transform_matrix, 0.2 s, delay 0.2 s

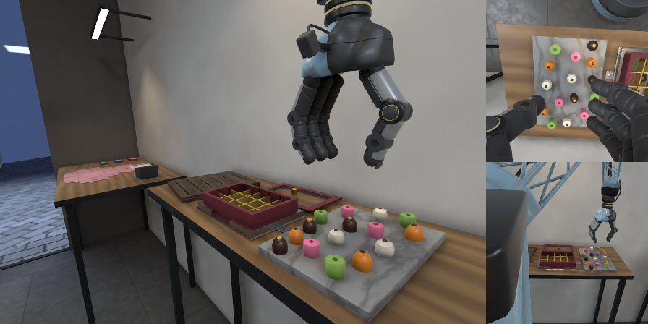R 578 -528 176, 0 0 -100, 11 99 0, 61, tips 0 -43 176, 30 42 178, 0 41 178, -30 42 179. Camera 221 -690 232, 66 73 -18, 73 -68 -6
matrix: -0.994 0.112 0.000 0.578 0.112 0.994 -0.001 -0.528 0.000 -0.001 -1.000 0.176; gripper: 0.061; thumb: 0.000 -0.043 0.176; index: 0.030 0.042 0.178; middle: 0.000 0.041 0.178; ring: -0.030 0.042 0.179

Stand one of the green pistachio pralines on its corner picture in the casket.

gripper: 0.152; thumb: 0.000 -0.093 0.176; index: 0.030 0.117 0.163; middle: 0.000 0.090 0.178; ring: -0.030 0.116 0.163
